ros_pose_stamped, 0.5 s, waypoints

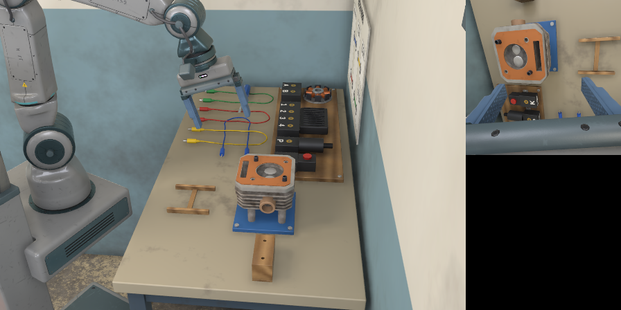R 215 -399 1081, 10 -27 -96, -42 86 -29, 100. Base. Camera -614 -989 1619, 70 48 -53, 55 -84 -3
pose: {position: {x: 0.2148, y: -0.3986, z: 1.0806}, orientation: {x: -0.220, y: 0.965, z: -0.144, w: 0.020}}
gripper: {position: 0.1004}
base: {forward: 0.0000, left: 0.0000, turn_left: 0.000}

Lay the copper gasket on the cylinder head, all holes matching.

finished: true
